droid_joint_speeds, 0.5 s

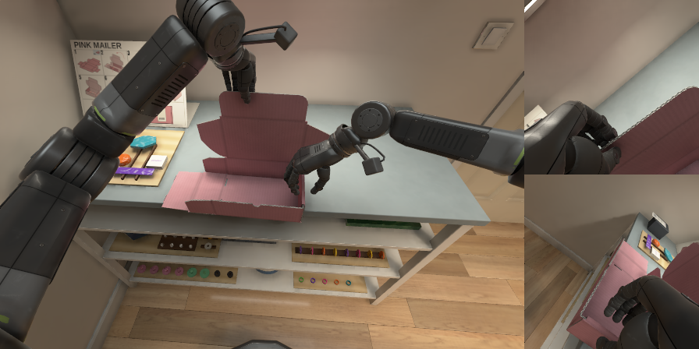R joints 92 41 -97 95 115 -54 -44, 461 -90 963, 0 0 -100, 3 100 0, 26, tips 15 26 124, 21 67 125, 4 67 125, -12 68 121, -27 69 109. L joints 81 17 -51 90 42 -98 46, 575 55 1140, 10 -1 -100, -99 10 -10, 0, tips 17 -46 120, 22 -57 124, 5 -57 124, -12 -57 123, -27 -63 108. Torso joints 317. Base. Head 2 45. Camera 85 2 1409, 69 3 -73, 4 -100 0

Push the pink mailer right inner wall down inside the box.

[-0.07, 0.01, 0.02, -0.18, -0.02, 0.02, -0.01, 0.73, 0.000, 0.000, 0.000, 0.000, 0.000, 0.000, 0.000, 0.000, 0.000, 0.000, 0.000, 0.000, 0.000, 0.000, 0.000, 0.00, 0.00, 0.00, 0.00, 0.00, 0.00, 0.00, 1.00, 0.000, 0.000, 0.000, 0.000, 0.000, 0.000, 0.000, 0.000, 0.000, 0.000, 0.000, 0.000, 0.000, 0.000, 0.000, 0.000, 0.000, 0.000, 0.000, 0.00, 0.00]
